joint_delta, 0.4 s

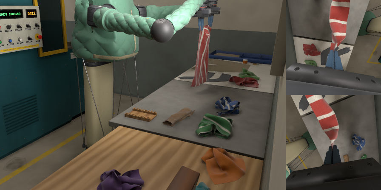R joints 84 18 -66 110 90 -107 2, 642 105 1245, 2 9 -100, 100 -4 2, 2. L joints 97 62 -78 121 101 -103 -30, 640 303 1257, 0 0 -100, -100 0 0, 2. Torso joints 758. Base. Camera 1228 -1631 1393, -48 82 -32, 86 51 2

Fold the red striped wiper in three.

R552495457474545488473498 L499502500495497500492499 T499 B500500500
